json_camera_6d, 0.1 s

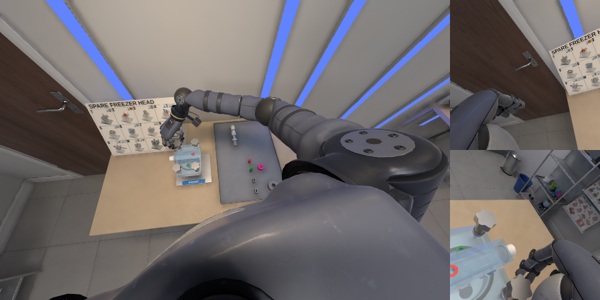R -221 -31 687, 0 46 89, -77 56 -30, 28, tips 15 24 125, 24 67 126, 6 66 126, -10 40 66, -21 39 60. L -568 84 244, 0 46 89, 48 78 -41, 96, tips 15 12 123, 21 -106 124, 4 -106 125, -13 -107 122, -28 -104 102. Base. Head -29 62. Camera 791, 0 -46 -89
{"right": {"position": [-0.221, -0.031, 0.687], "rotation": [0.634, 0.686, -0.357, -0.774, 0.560, -0.296], "gripper": 0.028, "thumb": [0.015, 0.024, 0.125], "index": [0.024, 0.067, 0.126], "middle": [0.006, 0.066, 0.126], "ring": [-0.010, 0.040, 0.066], "little": [-0.021, 0.039, 0.060]}, "left": {"position": [-0.568, 0.084, 0.244], "rotation": [0.876, -0.427, 0.223, 0.482, 0.776, -0.406], "gripper": 0.096, "thumb": [0.015, 0.012, 0.123], "index": [0.021, -0.106, 0.124], "middle": [0.004, -0.106, 0.125], "ring": [-0.013, -0.107, 0.122], "little": [-0.028, -0.104, 0.102]}, "base": [0.000, 0.000, 0.000], "head": [-0.503, 1.089]}

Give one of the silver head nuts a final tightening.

{"right": {"position": [-0.220, -0.031, 0.688], "rotation": [0.634, 0.686, -0.357, -0.773, 0.561, -0.296], "gripper": 0.011, "thumb": [0.017, 0.048, 0.117], "index": [0.022, 0.059, 0.122], "middle": [0.006, 0.058, 0.121], "ring": [-0.010, 0.040, 0.063], "little": [-0.020, 0.039, 0.057]}, "left": {"position": [-0.568, 0.084, 0.244], "rotation": [0.876, -0.427, 0.224, 0.482, 0.776, -0.406], "gripper": 0.096, "thumb": [0.015, 0.012, 0.123], "index": [0.021, -0.106, 0.124], "middle": [0.004, -0.106, 0.125], "ring": [-0.013, -0.107, 0.122], "little": [-0.028, -0.104, 0.102]}, "base": [0.000, 0.000, 0.001], "head": [-0.502, 1.088]}
